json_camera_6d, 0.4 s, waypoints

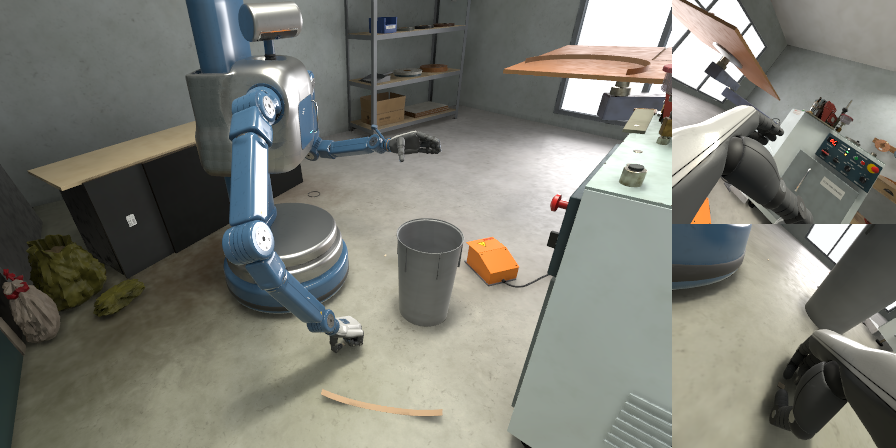R 37 500 1520, 4 85 52, 76 -36 54, 10, tips 24 44 154, 25 88 155, 9 62 106, -14 57 94, -30 55 85. L 358 -316 1600, 20 58 -79, -91 42 8, 136, tips 21 15 175, 30 -148 177, 6 -149 178, -18 -150 173, -40 -147 146. Camera 1204, -5 -86 -51
{"right": {"position": [0.037, 0.500, 1.520], "rotation": [-0.649, -0.373, 0.663, 0.760, -0.362, 0.540], "gripper": 0.010, "thumb": [0.024, 0.044, 0.154], "index": [0.025, 0.088, 0.155], "middle": [0.009, 0.062, 0.106], "ring": [-0.014, 0.057, 0.094], "little": [-0.030, 0.055, 0.085]}, "left": {"position": [0.358, -0.316, 1.600], "rotation": [-0.378, -0.700, -0.606, -0.905, 0.417, 0.082], "gripper": 0.136, "thumb": [0.021, 0.015, 0.175], "index": [0.030, -0.148, 0.177], "middle": [0.006, -0.149, 0.178], "ring": [-0.018, -0.150, 0.173], "little": [-0.040, -0.147, 0.146]}}

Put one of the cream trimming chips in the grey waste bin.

{"right": {"position": [0.036, 0.503, 1.522], "rotation": [-0.650, -0.372, 0.663, 0.759, -0.359, 0.543], "gripper": 0.002, "thumb": [0.024, 0.050, 0.154], "index": [0.025, 0.084, 0.156], "middle": [0.009, 0.062, 0.105], "ring": [-0.014, 0.057, 0.094], "little": [-0.030, 0.055, 0.085]}, "left": {"position": [0.359, -0.316, 1.600], "rotation": [-0.378, -0.700, -0.605, -0.905, 0.418, 0.082], "gripper": 0.136, "thumb": [0.021, 0.015, 0.175], "index": [0.030, -0.148, 0.177], "middle": [0.006, -0.149, 0.178], "ring": [-0.018, -0.150, 0.173], "little": [-0.040, -0.147, 0.146]}}
